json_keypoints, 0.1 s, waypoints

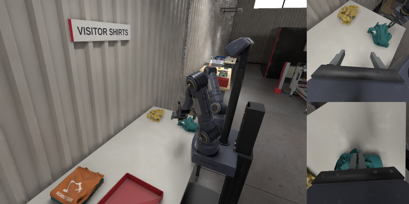R 295 -452 72, 13 -4 -99, -96 23 -14, 5. L 344 -31 247, 38 -60 -70, -85 -53 0, 80. Base. Camera -26 1124 889, 42 -82 -39, -88 -47 4
{"right": {"points": [279.2, -447.4, 190.5, 306.6, -455.3, 73.3, 282.7, -449.6, 69.9]}, "left": {"points": [298.5, 40.5, 331.9, 301.6, -58.2, 247.3, 386.4, -4.8, 247.4]}, "base": [0.0, 0.0, 0.000]}

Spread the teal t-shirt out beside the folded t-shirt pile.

{"right": {"points": [274.9, -438.3, 260.5, 302.8, -445.4, 143.3, 277.0, -441.9, 139.9]}, "left": {"points": [299.0, 40.8, 333.0, 301.4, -57.6, 248.0, 386.2, -4.2, 247.7]}, "base": [0.0, -0.4, 0.000]}
